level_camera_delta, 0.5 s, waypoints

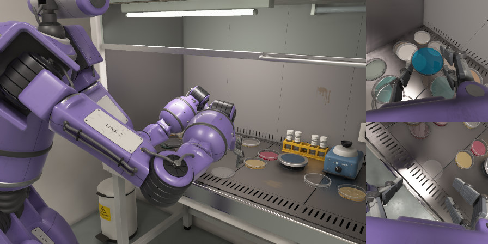R 128 462 1034, 5 84 54, 100 -4 -4, 117. L 57 444 1477, -4 62 78, 94 -25 24, 77. Camera 566, 0 30 95, 100 0 0

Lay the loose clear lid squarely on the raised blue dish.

R526541582438499506493 L494461485500564500493
